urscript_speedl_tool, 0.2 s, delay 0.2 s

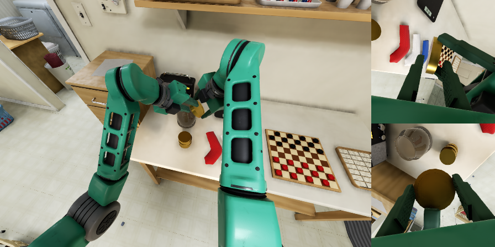R 55 370 356, -28 91 31, 40 40 -82, 66. L 27 354 343, 67 66 34, 71 -71 -1, 32. Base. Camera 693, 0 80 60, 100 0 0

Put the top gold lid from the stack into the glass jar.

speedl(in_tool([0.000, 0.000, 0.000, 0.00, 0.00, 0.00]), a=5) # right
rq_move(116) # right
speedl(in_tool([-0.001, -0.001, 0.003, 0.00, 0.00, 0.00]), a=5) # left
rq_move(255) # left
set_base([0.000, 0.000, 0.00])
